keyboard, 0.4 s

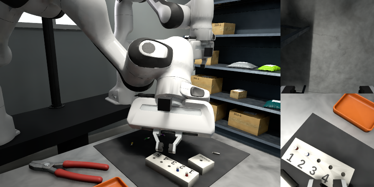R 59 227 395, -18 77 -61, -96 1 29, 14. L 252 104 855, 0 100 0, 68 0 74, 80. Camera 270, 0 26 97, 100 0 0

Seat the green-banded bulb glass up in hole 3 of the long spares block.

R> a22 w56 i23 e19 l12
